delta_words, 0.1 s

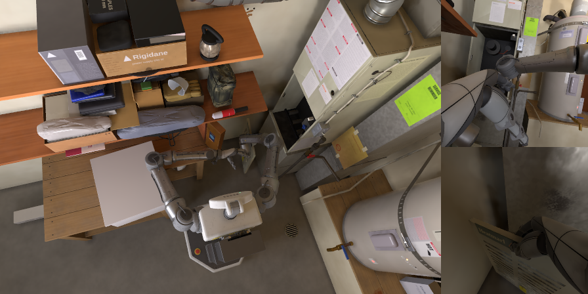R 412 1954 880, -21 83 51, 94 4 33, 1, tips 21 62 129, 24 83 135, 6 76 135, -11 77 130. L 285 1586 539, 74 50 -44, -66 49 -57, 104, tips 9 10 133, 25 -112 135, 6 -113 135, -11 -113 131. Camera 2460, 8 92 37, 100 -9 0

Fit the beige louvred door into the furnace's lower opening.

R right 2 up 28 near 3 tipright 1 close 1t503533475i500484497m500483494r500502500 L up 1 near 2 tipaway 0t500500500m500500500
